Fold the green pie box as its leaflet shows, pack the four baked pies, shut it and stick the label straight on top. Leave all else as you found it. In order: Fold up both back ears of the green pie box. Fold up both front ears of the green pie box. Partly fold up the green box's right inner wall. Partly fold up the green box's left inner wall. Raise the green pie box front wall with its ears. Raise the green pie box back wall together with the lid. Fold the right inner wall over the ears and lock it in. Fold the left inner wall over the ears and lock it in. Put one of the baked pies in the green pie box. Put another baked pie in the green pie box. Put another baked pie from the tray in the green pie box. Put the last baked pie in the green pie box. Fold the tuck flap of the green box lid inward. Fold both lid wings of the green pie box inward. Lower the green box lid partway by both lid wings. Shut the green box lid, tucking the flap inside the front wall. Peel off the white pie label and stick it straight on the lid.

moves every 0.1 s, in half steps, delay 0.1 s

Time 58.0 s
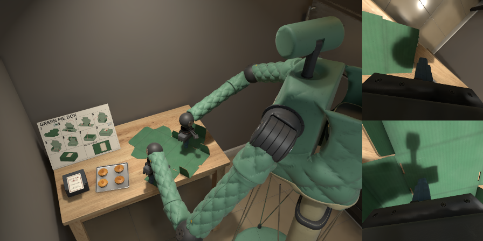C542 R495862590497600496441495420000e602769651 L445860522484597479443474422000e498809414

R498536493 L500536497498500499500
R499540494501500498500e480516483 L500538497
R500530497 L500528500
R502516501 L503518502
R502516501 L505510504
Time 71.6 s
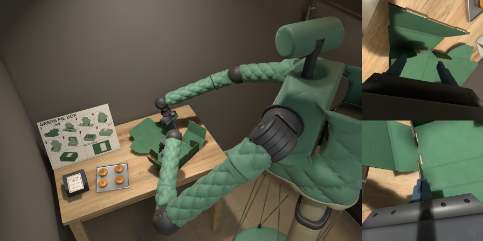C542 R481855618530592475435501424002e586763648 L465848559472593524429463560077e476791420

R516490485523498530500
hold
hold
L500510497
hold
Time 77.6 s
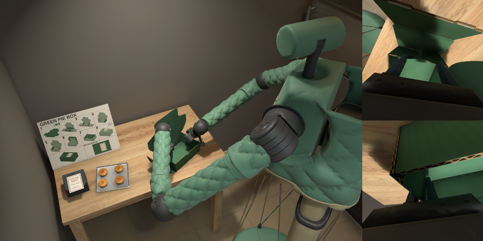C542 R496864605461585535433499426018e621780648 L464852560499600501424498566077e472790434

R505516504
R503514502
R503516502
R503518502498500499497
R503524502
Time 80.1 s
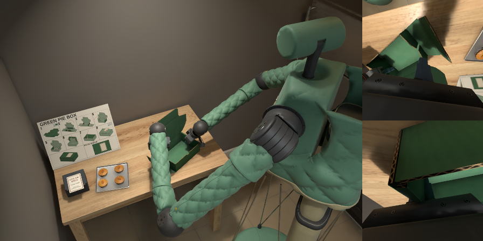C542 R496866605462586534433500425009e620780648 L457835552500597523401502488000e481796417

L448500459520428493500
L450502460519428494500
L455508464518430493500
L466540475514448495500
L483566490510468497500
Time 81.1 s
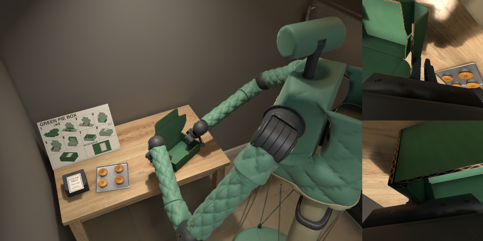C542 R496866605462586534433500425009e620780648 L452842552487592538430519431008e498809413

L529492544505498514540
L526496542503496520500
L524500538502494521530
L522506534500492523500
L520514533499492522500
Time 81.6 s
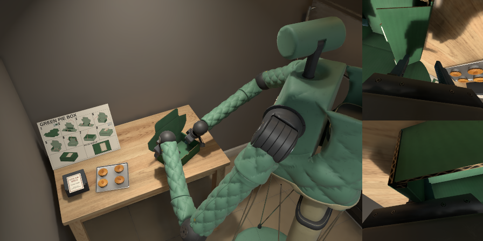C542 R496866605462586534433500425009e620780648 L459842563471587539430509429065e503814420

L519526524495492516503
L518538519493492512500
L513546510495496506495
L506546505499498502486
L504546501
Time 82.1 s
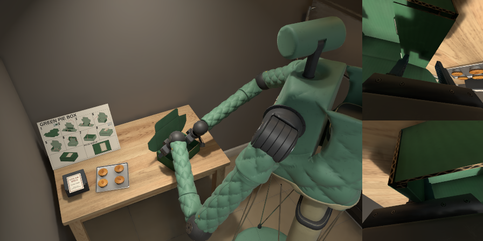C542 R496866605462586534433500425009e620780648 L462851567461586534434500425067e509818426

L504544501500500500474
L499542494e500500503
L498542493498502499490
L492534491500500500488
L492524491501500498485
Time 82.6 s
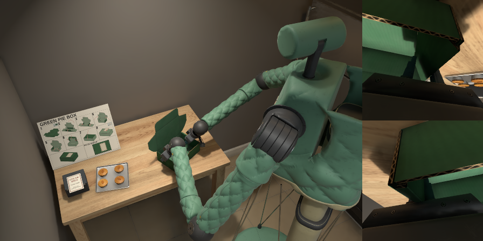C542 R497866605462586534433500426009e620780648 L462861566461586534433500425030e510818425

L490518487
L491514488
L493516492
L495514496499500502489
L497512498
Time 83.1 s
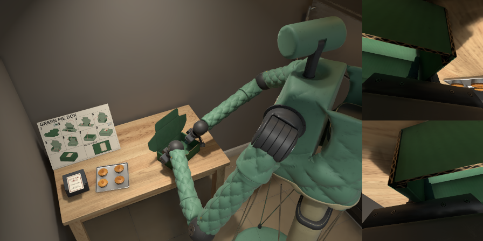C542 R497866605462586534433500426009e620780648 L460865565462586534433500425010e510818423

hold
L500512500
L500516500500498500497
L500524500
L500534500
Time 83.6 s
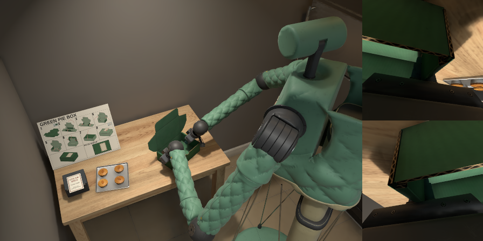C542 R497866605462586534433500426009e620780648 L460865565462586534434500425008e511818424

L500534500500500500500
L501534498500500500504
hold
hold
hold
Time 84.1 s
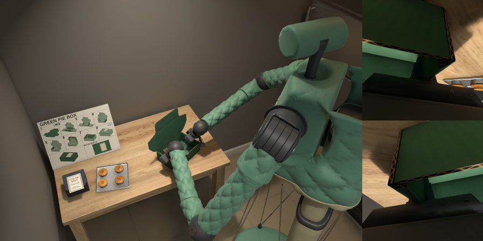C542 R497866605462586534433500426009e620780648 L460865565461586534433500425009e511818424

hold
hold
L500536497
L498540496
hold
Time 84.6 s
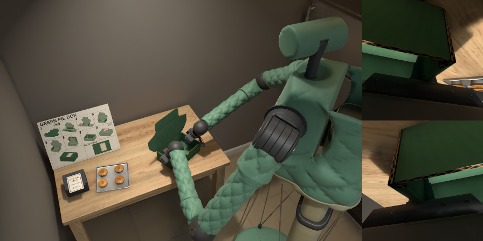C542 R497866605462586534433500426009e620780648 L460866565462586534433500425009e511818424

hold
hold
hold
hold
R500506503503500502519 L497524498502500504519
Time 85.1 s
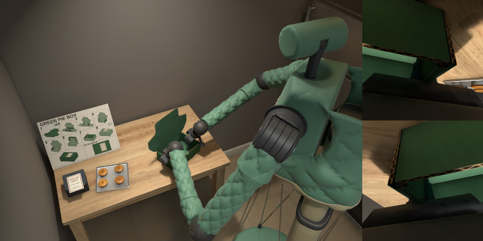C542 R497866605462586534433500426009e620780648 L460866564463587533433500426009e510818424

R500494503 L497514498
R502476501 L497494498
R501454498502500501500 L497466498502498501500
R509426492490500487500e490464523 L506426492490498487500e467482518
R520410487476500472500e482446531 L514394481478500473500e445470534
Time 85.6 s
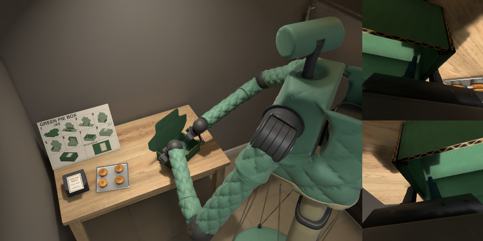C542 R497858605465588532433501426028e621777651 L460860564466589529434500425028e508817425

R530408497473500470500e492444534 L497402460474500468500
R543430512478500476500e512454531 L470436443479500474500
R557450540e543456532 L438468429485500484500
R570468560496500495472e568456533 L419494422492502491540
R576478569500500500500e580456530 L406506425495500494540
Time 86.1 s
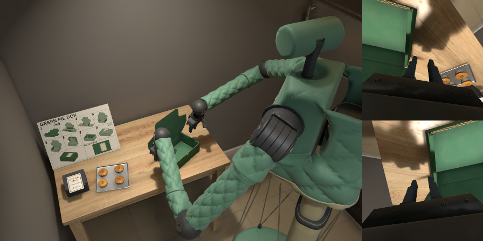C542 R509842612481597517433500425028e630763660 L449846550484598514433499425028e496809422

R572480567e576458525 L399510434493500492540
R548486543 L390508457491500488540
L386510482490500487523
R498500499 L384510508490500487500
L390510527488500489500
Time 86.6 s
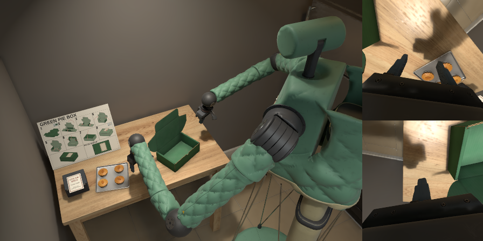C542 R519839622480596518433500426000e642757664 L420849542494600506433500425074e484800428

L392508537492500491500
L401508538495500494500
L420522530495500496500
L446534519
L474528508
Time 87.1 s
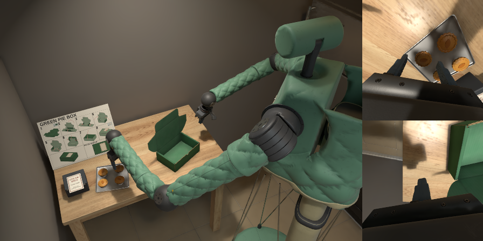C542 R519839622480596518433500426000e642757664 L397855551501600500433500425074e475791450

hold
hold
L501498496500500500500
hold
hold
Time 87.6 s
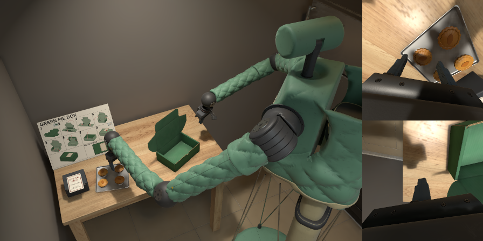C542 R519839622480596518433500426000e642757664 L396856552500600500433500426074e475791452

hold
L500498497
R500498497
L501498496
R501498496 L501498496
hold
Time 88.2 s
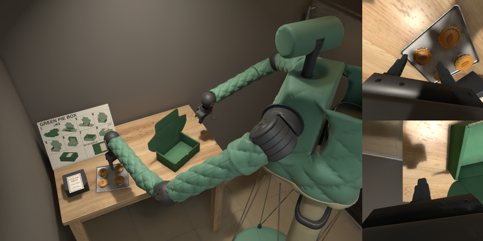C542 R519840622480596518433500426000e642757664 L396856551500600500433500426074e475791451

hold
L500516500500500500497
L497536500
L497546500
L498542499502500501472
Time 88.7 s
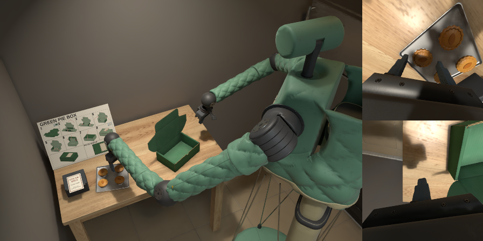C542 R519840622480596518433500426000e642757663 L395862552500600499433500425071e475792454

L503526500
hold
R500498497
L506502495
L519462494
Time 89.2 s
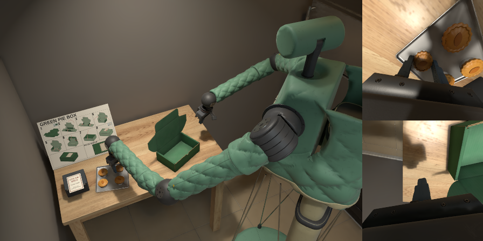C542 R519840622480596518433500426000e641757663 L395865552499600500433500426046e476792455

L537420490
L566402485e500506450
L597416478
L610426480
L612432487
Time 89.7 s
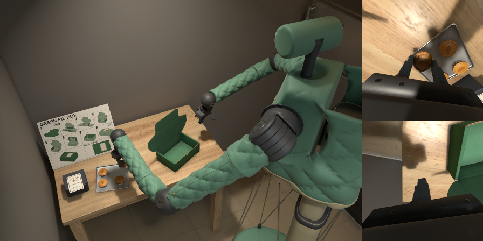C542 R519839622480596518433500426000e642757664 L411847549499600500433500426045e479796439

L613438492
L617442500
L616450512
L616458525
L618470543
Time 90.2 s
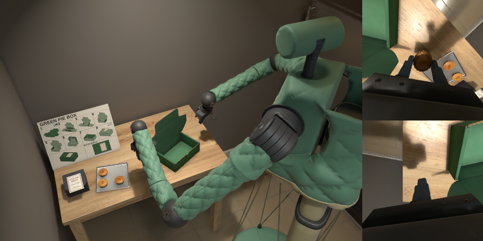C542 R519840622480596518433500426000e642757664 L440833549499600500433500426045e486803433

L614482558e508508546
L604498571e495496556
L593510580e504502571
L587526590
L578530596
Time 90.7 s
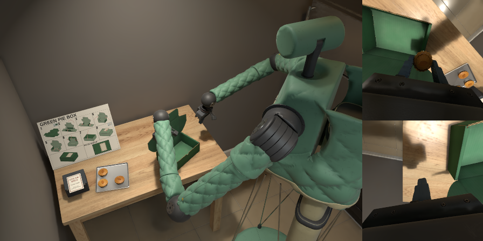C542 R519840622480596518433500426000e641757663 L468832567500600500433500426045e490806448

L570536597
L563540592
L551556576
L533564550
L516546522
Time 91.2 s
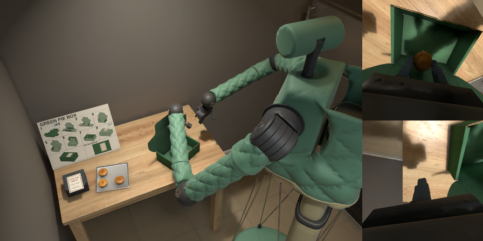C542 R519840622480596518433500426000e641757663 L484845590500600500433499425045e500810467

hold
L501498496
hold
hold
hold
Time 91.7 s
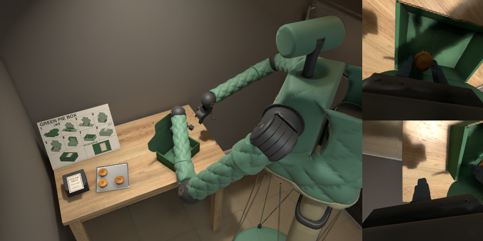C542 R519840621480596518433500426000e641757663 L486849592500600500433500426045e501810467

L503528500
L503556500
L504564498
L501550498
L501542498
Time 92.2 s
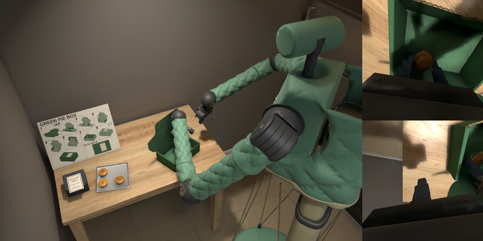C542 R519840622480596518433500426000e641757663 L486860593500600500433500426045e504812467

L501534498e500498513
L501516498
L501504498500502500500
hold
hold
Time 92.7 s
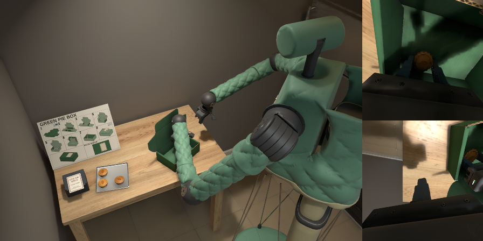C542 R519840622480596518433500426000e641757663 L486865593500600500433500426045e504812467

L500498497
hold
hold
hold
L502496497
hold
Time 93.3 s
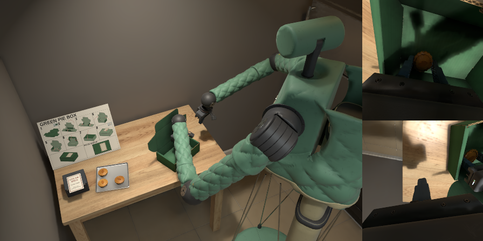C542 R519840622480596518433500426000e641757663 L486865593500600500433500426045e504812467

hold
L500496497
L500496497500500500522
hold
hold
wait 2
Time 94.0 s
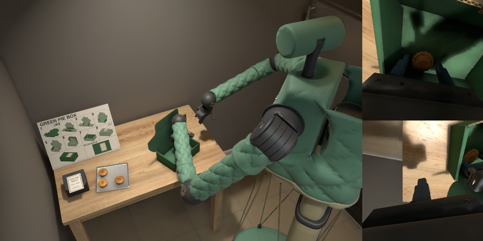C542 R519840622480596518433500426000e641757663 L486865593500600500433500426067e504812467

L501468498
L502426497
L492398481
L480402457
L462418431
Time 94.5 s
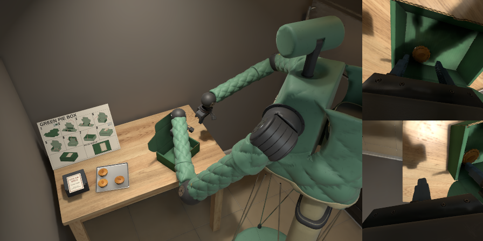C542 R519840622480596518433500426000e641757663 L484848589500600500433500426067e499810464

L450438413501500498507
L440454403e461484428
L441460406e463480430
L432464407e463476432
L426470409
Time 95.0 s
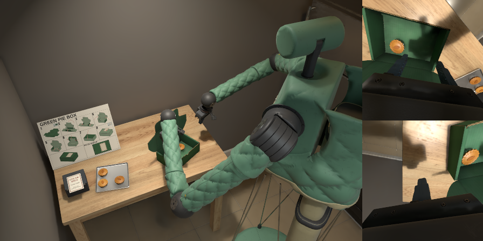C542 R519840622480596518433500426000e641757663 L468835566500600501433501426074e490806443

L418480419
L409486424
L402494434
L396502445
L391512456
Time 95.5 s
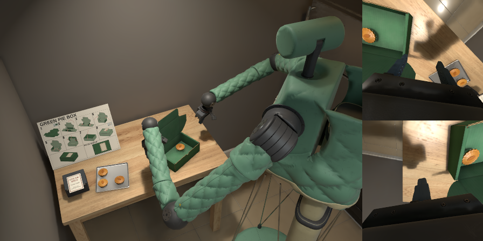C542 R519840622480596518433500426000e642757663 L444833548501600500433501426074e482799429

L390518470
L385524477
L386526485
L387528491
L388530496
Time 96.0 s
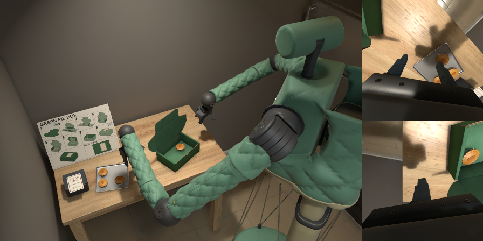C542 R519840622480596518433500426000e642757663 L413840544501600500433501426074e475792433

L388530499
L387526501
L388526503
L385526504
L399534504
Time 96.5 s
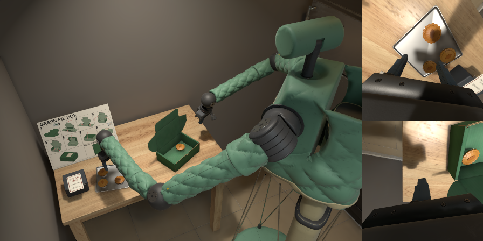C542 R519840622480596518433500426000e642757664 L383849544501600500433501426074e467783449

L423546502
L456540502
L486516499
hold
hold
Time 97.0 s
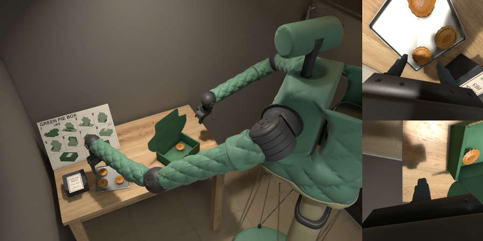C542 R519840622480596518433500426000e642757664 L372856545501600500433501426074e465778460

L503500500499500502497
L503518502499498502497
L504536505
L503544502
L503540500500500503472
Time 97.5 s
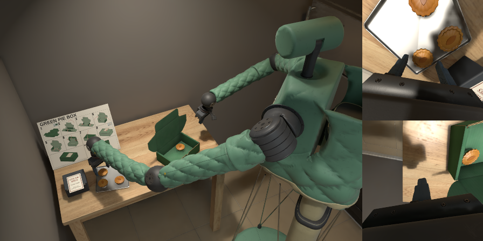C542 R519840622480596518433500426000e642757664 L372863546500600500433500426071e466778465

L504524495
hold
hold
L505502496
L520466497e495494494
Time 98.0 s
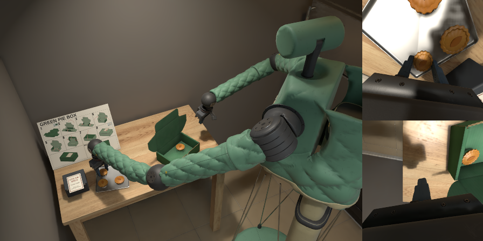C542 R519840622480596518433500426000e642757663 L372865546499600500433499426045e467779465

L542426497e495508456
L572414497e505520434
L601430498501500498500
L616444499
L620448500
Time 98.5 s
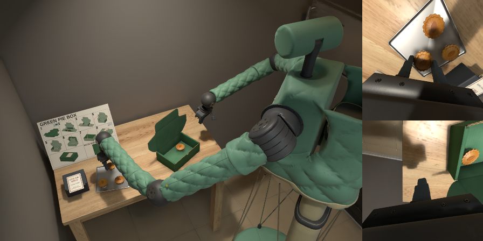C542 R519839621480596518433500426000e642757664 L392849546499600500433499426045e470787444

L614456501
L616458502
L619458504
L621460505
L620464510
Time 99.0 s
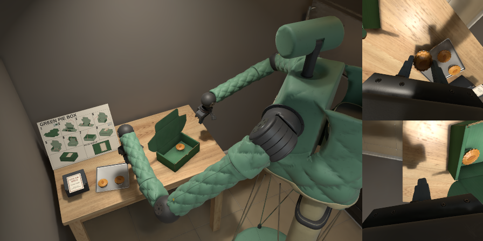C542 R519840622480596518433500426000e642757664 L422838547499600500433499426045e477795432

L622468514e524524498
L622476521e523524510
L623482529
L618492539
L614498545
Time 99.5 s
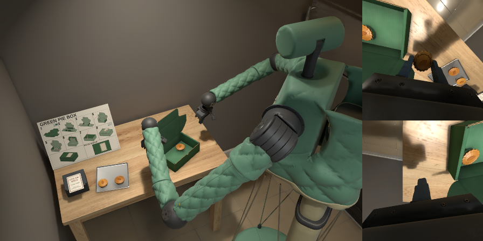C542 R519840622480596518433500426000e642757664 L454834554499600500433499426045e485802433

L609506551
L608512559
L602516564
L595518566
L596524569
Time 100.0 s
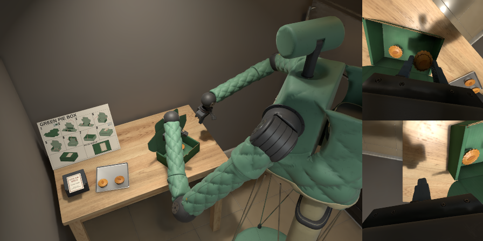C542 R519840622480596518433500426000e641757663 L481837570499600500433499426045e496810447

L591530568
L571544556
L550556537e526510539
L525540516
hold
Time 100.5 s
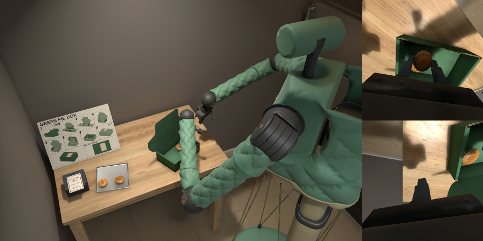C542 R519840622480596518433500426000e641757663 L498849582499600499433499426045e504814458

L501498498
hold
L501502498
L500526497
L498554496501500498500
